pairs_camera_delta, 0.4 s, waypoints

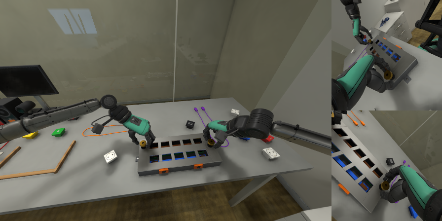R 201 136 485, 3 80 60, -36 -55 75, 32, tips 14 23 124, 24 70 125, 7 70 125, -10 41 61, -22 40 55. L -102 143 485, 1 79 61, -99 -9 13, 33, tips 15 -23 124, 24 -70 125, 6 -71 126, -10 -41 64, -22 -39 58. Base. Head 5 29. Camera 1281, -1 -79 -61

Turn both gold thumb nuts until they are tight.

R: position x=+1 y=-1 z=+1 rotation rx=-0.5 ry=-34.4 rz=-25.7 grip=-1 thumb thumb_x=+0 thumb_y=+0 thumb_z=+0 index index_x=+0 index_y=+0 index_z=+0 middle middle_x=+0 middle_y=+1 middle_z=+0 ring ring_x=+0 ring_y=+0 ring_z=+2 little little_x=+1 little_y=+0 little_z=+3 | L: position x=+1 y=+0 z=-1 rotation rx=-0.8 ry=-33.6 rz=-26.5 grip=+1 thumb thumb_x=+0 thumb_y=+1 thumb_z=+0 index index_x=+0 index_y=+0 index_z=+0 middle middle_x=+0 middle_y=+0 middle_z=+0 ring ring_x=+0 ring_y=+0 ring_z=+2 little little_x=+1 little_y=+0 little_z=+2 | base forward=+0 left=+0 turn_left=+0.0
